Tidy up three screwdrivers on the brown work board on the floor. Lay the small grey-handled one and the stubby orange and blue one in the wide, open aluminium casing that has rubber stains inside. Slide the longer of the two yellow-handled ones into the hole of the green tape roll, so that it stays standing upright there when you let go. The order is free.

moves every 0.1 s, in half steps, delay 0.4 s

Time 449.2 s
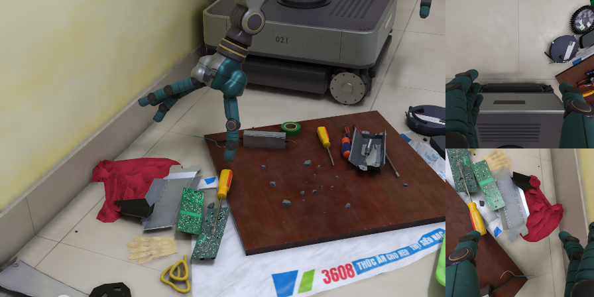C532 R472711606455585472415469543202t500381732i537664706m500617734r463664706e526530658 L671660740500600500462500408201t500620732i537383734m500383734r463383734e695469769

hold
R497504499
R496510493
R495514491
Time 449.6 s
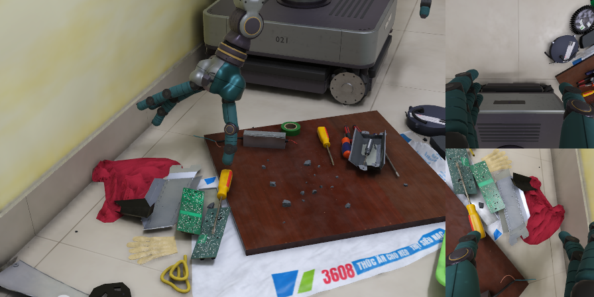C532 R472711605455585471415469543202t500381732i537664706m500617734r463664706e527531659 L671660740500600500462500408201t500620732i537383734m500383734r463383734e695469769

R496512489
R498512494
R499510498
R500504500
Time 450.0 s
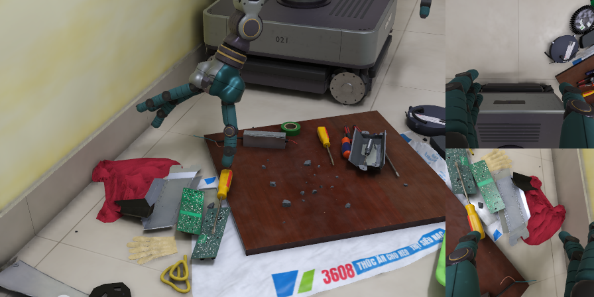C532 R471714604455585471415469543202t500381732i537664706m500617734r463664706e528535663 L671660740500600500462500408201t500620732i537383734m500383734r463383734e695469769

hold
hold
hold
hold
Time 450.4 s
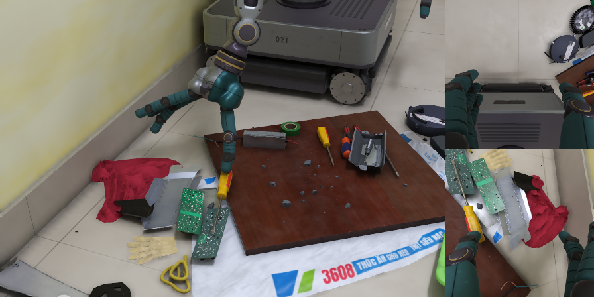C532 R471717603455585472415469543202t500381732i537664706m500617734r463664706e529541668 L671660740500600500462500408201t500620732i537383734m500383734r463383734e695469769

R499496504t500500499
R497496505
R499498504
R499498504
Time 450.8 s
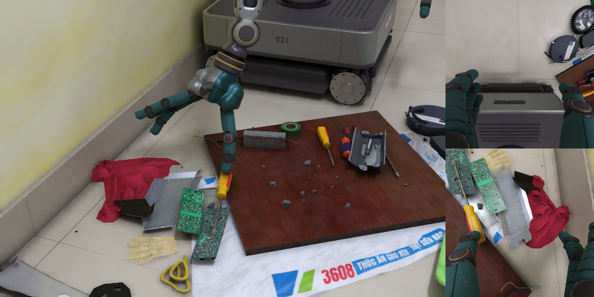C532 R471717603456585471415470543202t500381732i537664706m500617734r463664706e529541669 L671660740500600500462500408201t500620732i537383734m500383734r463383734e695469769

Rt500501501
hold
R502496506
Rt500502501
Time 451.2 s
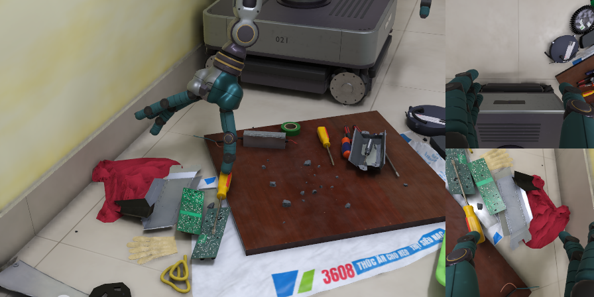C532 R471717603456585471415471543202t500380731i537664706m500617734r463664706e529542670 L671660740500600500462500408201t500620732i537383734m500383734r463383734e695469769

hold
Rt500502501
hold
R502494506501500504500t500503501
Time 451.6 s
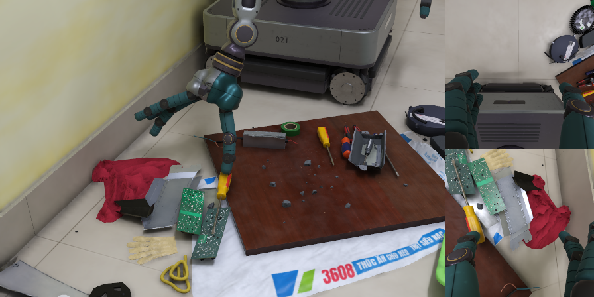C532 R471718603457585470414471543202t500379731i537664706m500617734r463664706e528542670 L671660740500600500462500408201t500620732i537383734m500383734r463383734e695469769

hold
Rt500502501
R501494508
R502494512
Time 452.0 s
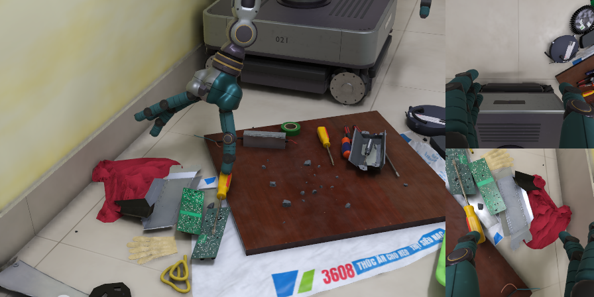C532 R471718603457585470414472542202t500380732i537664706m500617734r463664706e528542670 L671660740500600500462500408201t500620732i537383734m500383734r463383734e695469769

R503494516
R506494519
R507494523t500502501
R509494527503500503500
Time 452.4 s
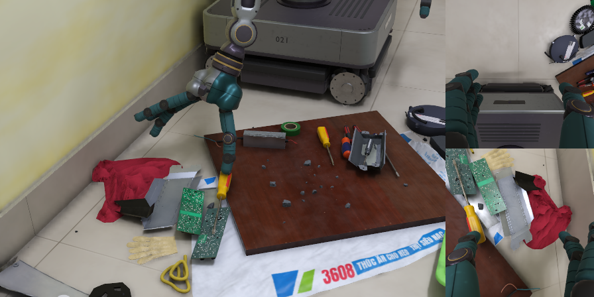C532 R471718603457585470414472543202t500380732i537664706m500617734r463664706e528542670 L671660740500600500462500408201t500620732i537383734m500383734r463383734e695469769

R508494531505500503500
R507494534
R507494534505498503500
R507496534507498502500
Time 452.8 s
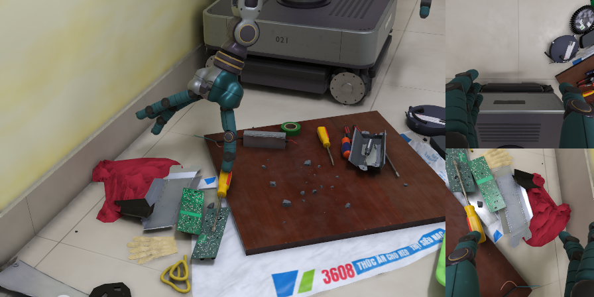C532 R472718607457585470414471543202t500382732i537664706m500617734r463664706e528539667 L671660740500600500462500408201t500620732i537383734m500383734r463383734e695469769

R507496534
R504496526504500501500t500499500
R503496516
hold
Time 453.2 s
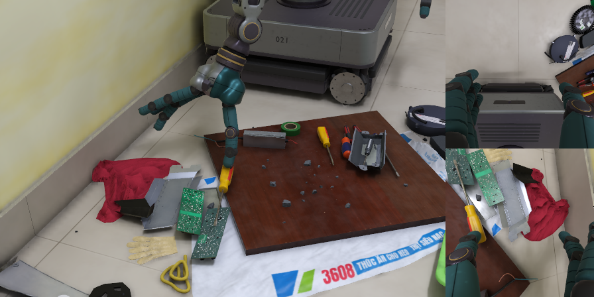C532 R473717612457586472414471542202t500382733i537664706m500617734r463664706e527536664 L671660740500600500462500408201t500620732i537383734m500383734r463383734e695469769

hold
Rt500500499
hold
hold
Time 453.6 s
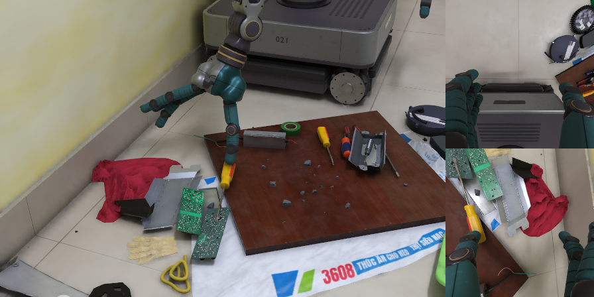C532 R474717615457586472414471542202t500381733i537664706m500617734r463664706e526535663 L671660740500600500462500408201t500620732i537383734m500383734r463383734e695469769

R503496516503500501500
R508496531504500501500
R514496542506500500500t500499500
R515496546
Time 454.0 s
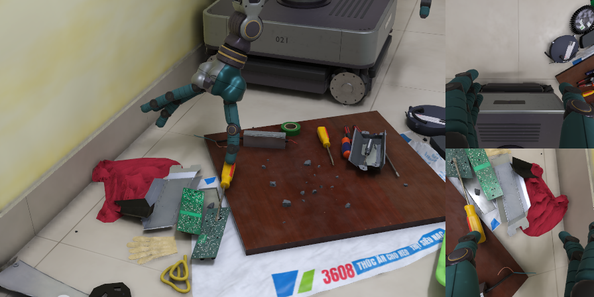C532 R474717615457586473414470542202t500381732i537664706m500617734r463664706e526535663 L671660740500600500462500408201t500620732i537383734m500383734r463383734e695469769

R512496544506500500500
R513496546
R513496546506500500500
R513498546506498500500t500501501
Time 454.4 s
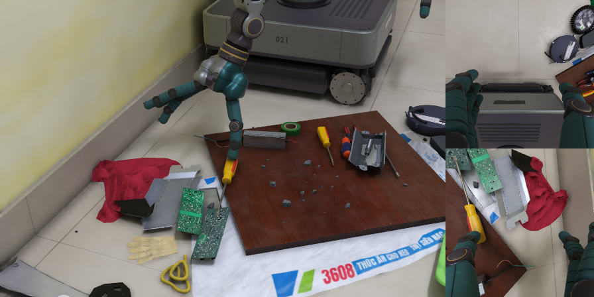C532 R476717622457587475414470542202t500380731i537664706m500617734r463664706e525532661 L671660740500600500462500408201t500620732i537383734m500383734r463383734e695469769

R510496543506498500500
R511496545506500498500
R509492539
R507484527504500501500t500501500
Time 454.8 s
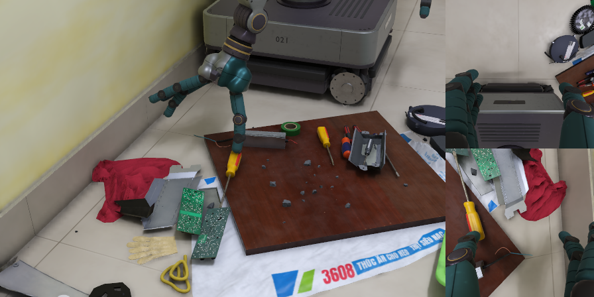C532 R479717632458588478414469540202t500380732i537664706m500617734r463664706e523529659 L671660740500600500462500408201t500620732i537383734m500383734r463383734e695469769

R506474511
R504466499502500499500
R513472483500498494500t500499500
R532488462498492486500
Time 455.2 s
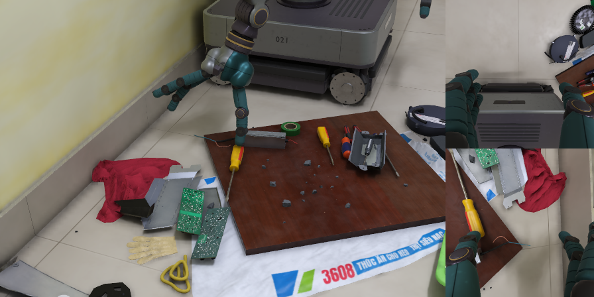C532 R481715639459589480413469539202t500381732i537664706m500617734r463664706e521527658 L671660740500600500462500408201t500620732i537383734m500383734r463383734e695469769

R550504441496488480500
R560510428492486475500
R560514426491484473500
R556520433491482473500
